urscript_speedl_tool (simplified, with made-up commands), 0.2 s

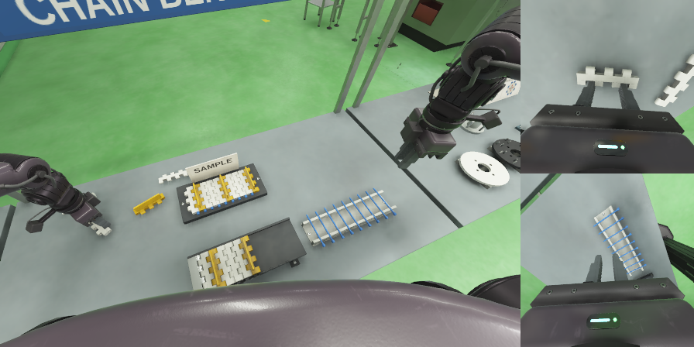R 367 417 328, 1 100 0, -9 0 -100, 19. L -524 647 257, 0 100 1, -81 -1 59, 44. Base. Camera 665, 0 83 56, 100 0 0

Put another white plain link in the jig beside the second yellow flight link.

right: speedl(in_tool([0.000, 0.000, 0.000, 0.00, 0.00, 0.00]), a=5)
right: rq_move(211)
left: speedl(in_tool([-0.086, -0.146, -0.070, 0.02, 0.03, 0.16]), a=5)
left: rq_move(177)
set_base([0.000, 0.000, 0.00])
